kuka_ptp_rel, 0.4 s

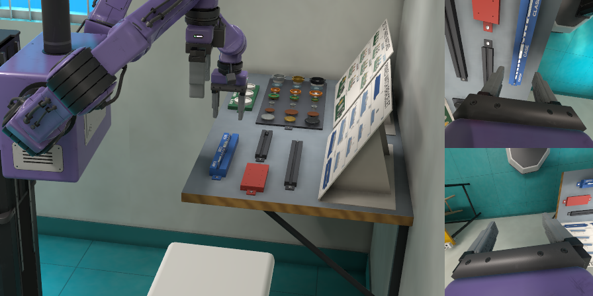R joints 138 46 83 103 76 141 -173, 387 -173 391, 0 0 -100, 0 100 0, 94. L joints 164 18 -13 121 -8 -48 96, 413 365 121, 0 1 -100, -100 8 0, 60. Torso joints 714. Base. Camera 530 -1562 868, -6 91 -40, 100 8 3

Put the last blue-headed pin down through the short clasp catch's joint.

R: PTP_REL {A1 -0.07, A2 -0.19, A3 -0.02, A4 -0.16, A5 -0.01, A6 -0.04, A7 0.01}
L: PTP_REL {A1 2.92, A2 -2.69, A3 2.72, A4 0.86, A5 3.67, A6 -3.44, A7 2.41}
